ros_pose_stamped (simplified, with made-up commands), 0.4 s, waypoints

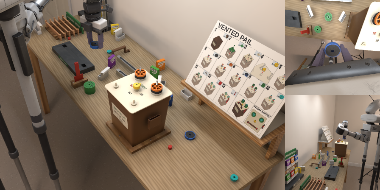R 420 -275 361, 0 0 -100, -9 -100 0, 48. Base. Camera -542 -1043 1117, 66 37 -65, 49 -87 1
pose: {position: {x: 0.4200, y: -0.2745, z: 0.3606}, orientation: {x: 0.999, y: -0.047, z: -0.001, w: 0.002}}
gripper: {position: 0.0482}
base: {forward: 0.0000, left: 0.0000, turn_left: 0.000}

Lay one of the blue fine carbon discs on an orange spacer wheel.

pose: {position: {x: 0.4202, y: -0.2747, z: 0.3604}, orientation: {x: 0.999, y: -0.047, z: -0.001, w: 0.003}}
gripper: {position: 0.0459}
base: {forward: -0.0038, left: -0.0191, turn_left: 0.000}
